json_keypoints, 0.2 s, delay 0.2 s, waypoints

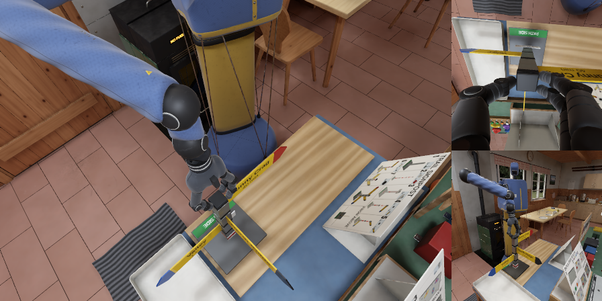R 810 -295 1157, 14 7 -99, -42 91 0, 41, tips 0 -31 176, 15 32 178, -15 31 178. Base. Camera 1137 -294 1922, -52 8 -85, 30 95 -10
{"arm": {"points": [793.9, -302.8, 1275.6, 823.1, -322.4, 1156.9, 797.4, -267.5, 1157.0], "thumb": [0.0, -31.5, 175.8], "index": [15.2, 31.9, 178.0], "middle": [-15.2, 31.5, 178.3]}, "base": [0.0, 0.0, 0.000]}

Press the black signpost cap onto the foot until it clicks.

{"arm": {"points": [793.8, -303.1, 1274.3, 822.9, -323.3, 1155.6, 797.4, -267.4, 1155.7], "thumb": [0.0, -31.8, 175.7], "index": [15.2, 32.3, 177.8], "middle": [-15.2, 31.8, 178.1]}}
